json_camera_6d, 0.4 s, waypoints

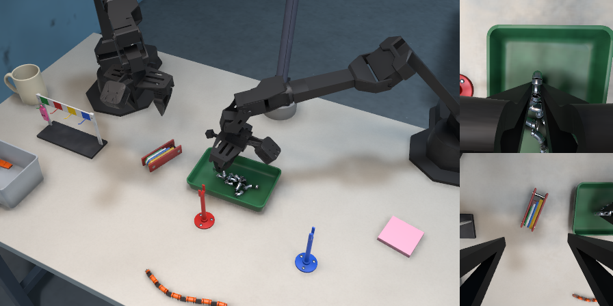R -188 -101 1086, 8 66 75, 93 22 -29, 66. L -21 37 1147, -24 69 68, 42 -56 71, 8. Camera 1694, -1 -70 -72
{"right": {"position": [-0.188, -0.101, 1.086], "rotation": [0.361, -0.718, 0.595, 0.929, 0.225, -0.293], "gripper": 0.066}, "left": {"position": [-0.021, 0.037, 1.147], "rotation": [-0.876, -0.456, 0.158, 0.421, -0.559, 0.714], "gripper": 0.008}}

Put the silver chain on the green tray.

{"right": {"position": [-0.188, -0.100, 1.086], "rotation": [0.361, -0.718, 0.595, 0.929, 0.224, -0.294], "gripper": 0.066}, "left": {"position": [-0.037, 0.050, 1.167], "rotation": [-0.877, -0.451, 0.163, 0.422, -0.564, 0.709], "gripper": 0.000}}
